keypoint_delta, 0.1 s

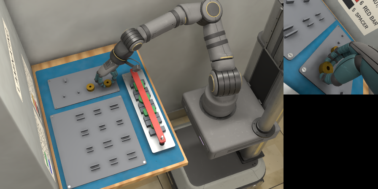R -131 1142 813, 0 100 1, -94 0 -33, 24, tips 13 21 104, 20 57 106, 6 58 105. Base. Camera 1980, 0 83 55, 100 0 0

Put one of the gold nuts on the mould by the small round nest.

R500474500486500495515500505t500509498i499495499m500495499 B500500500
